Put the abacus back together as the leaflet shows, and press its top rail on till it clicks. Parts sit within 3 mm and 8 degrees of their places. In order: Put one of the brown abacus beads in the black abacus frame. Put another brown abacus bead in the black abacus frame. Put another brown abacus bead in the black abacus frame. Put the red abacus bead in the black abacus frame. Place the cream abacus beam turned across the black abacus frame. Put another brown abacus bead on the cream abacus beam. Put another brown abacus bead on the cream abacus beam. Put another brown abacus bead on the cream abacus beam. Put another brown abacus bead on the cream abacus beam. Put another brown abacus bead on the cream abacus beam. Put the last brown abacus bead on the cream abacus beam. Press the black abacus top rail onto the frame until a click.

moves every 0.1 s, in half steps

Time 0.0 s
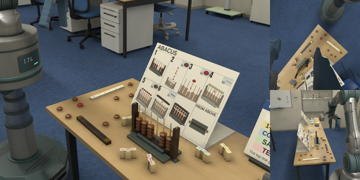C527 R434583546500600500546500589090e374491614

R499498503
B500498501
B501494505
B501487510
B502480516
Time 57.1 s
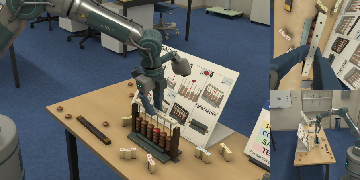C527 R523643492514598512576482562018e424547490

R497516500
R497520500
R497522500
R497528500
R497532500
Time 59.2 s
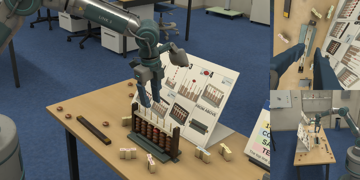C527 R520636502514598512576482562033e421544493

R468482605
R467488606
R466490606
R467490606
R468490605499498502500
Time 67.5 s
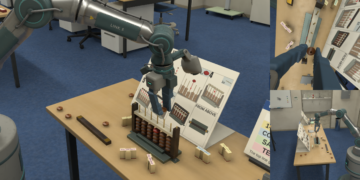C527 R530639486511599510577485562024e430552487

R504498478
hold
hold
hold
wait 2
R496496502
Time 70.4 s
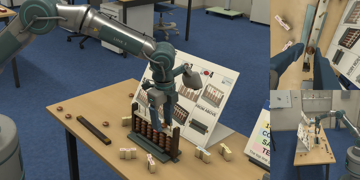C527 R531650483512599510577485562034e433556486

R492446507
R481428513501502498500
R457436528501506498500
R428468549500510500500
R409496561499512502500
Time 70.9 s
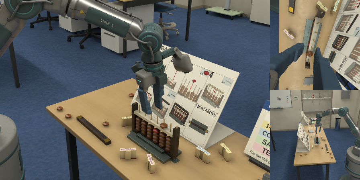C527 R520638491513599509580484558034e423546489

R403504563499514502500
R402506561500514500500
R403508561500512500500
R404510561502512501500
R406516563501514503500
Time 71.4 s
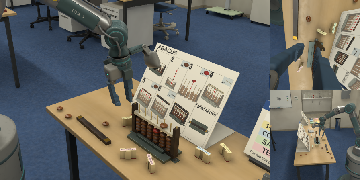C527 R494641508515599508587484547034e403533496

R406522563499512502500
R408528561499512502500
R409532559502512501500
R409536558502512501500
R409536560502512501500
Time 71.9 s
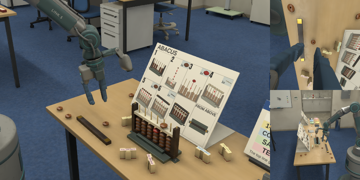C527 R473649523515599506591484538034e389528501

R409538559501512503500
R410538559499512502500
R411538559499512502500
R411536559502512501500
R411538558502512500500
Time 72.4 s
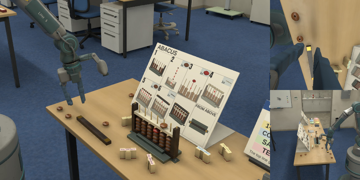C527 R447661541516599504595483526034e382526506

R409538558502512502500
R411538558502512502500
R422532550502510502500
R444524536502508502500
R467512522
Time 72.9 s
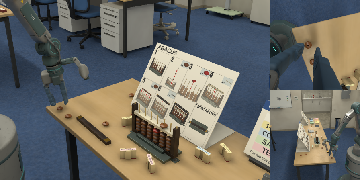C527 R427669554516599502597484516034e379527514

R487504509
hold
hold
hold
hold
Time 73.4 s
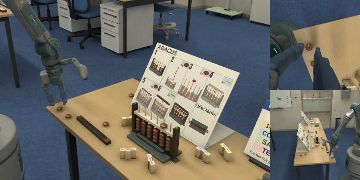C527 R427670554515599503597485517034e379527515

hold
R500498498
hold
R500498498
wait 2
R496508498500502498496
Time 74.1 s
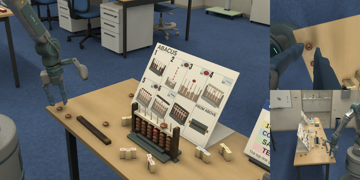C527 R427670554515599503597484516034e380527515

R494520497
R496528498500500500500
R496530498
R496524498
R496514498
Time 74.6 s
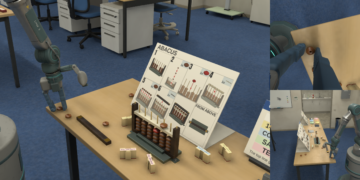C527 R426677554515599502597484516030e384530520

R498506498
hold
R500504498500500498483
R500504498500500498500
hold
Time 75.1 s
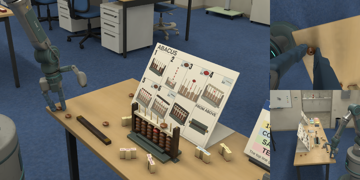C527 R425677554515599503598485516024e385530520

hold
R504492498
R504476496
R522458486500498500500
R550448469500492500500
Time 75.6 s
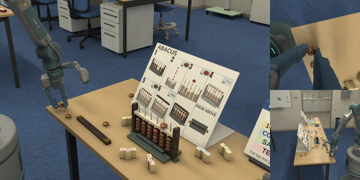C527 R429672552515599503597484518024e382528516

R574450454500488500500
R584454449500486500500
R586458447498486498500
R588458448498486498500
R587458448498484498500
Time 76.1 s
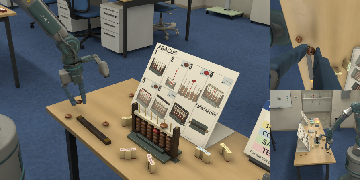C527 R452660539514599506594485530024e384527507

R587458448499484498500
R586458447499486498500
R585458449498486499500
R587458450498486499500
R587458450499486497500
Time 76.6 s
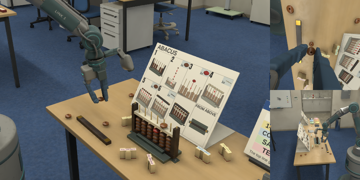C527 R476649525513599507589485543024e392529502

R586458449499486497500
R584460448498486499500
R587466448498486499500
R589472449501486498500
R590478449501486498500
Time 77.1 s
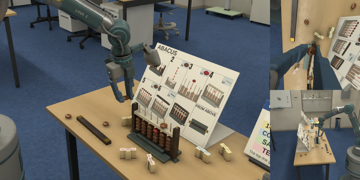C527 R500640511512599509582485555024e405534498

R589484447499484497500
R576490453499486497500
R554492466499492497500
R529494484500496497500
R509494494
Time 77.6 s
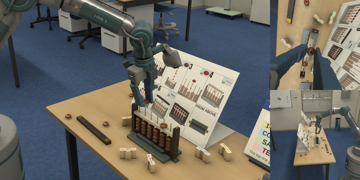C527 R515639501512599510576484563024e418542494

hold
hold
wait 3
R496498502
hold
R498496503
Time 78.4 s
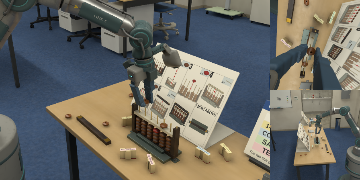C527 R515639501513599510576484562024e418542494

hold
hold
R497506500
R497516500
R497522500
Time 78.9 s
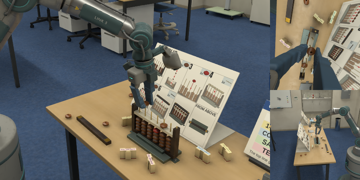C527 R515641502513599510576484562024e418542494

R497522500
R497528500
R497534500
R497532500
R497526500
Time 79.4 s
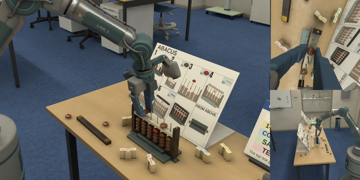C527 R515650502513599510576484562024e421544494

R496514499
hold
hold
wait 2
R497496500500500500510
hold
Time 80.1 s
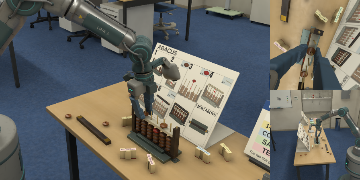C527 R515651501513599510576484562025e422545494

hold
R497498500
R499490502
R500474503
R496452505
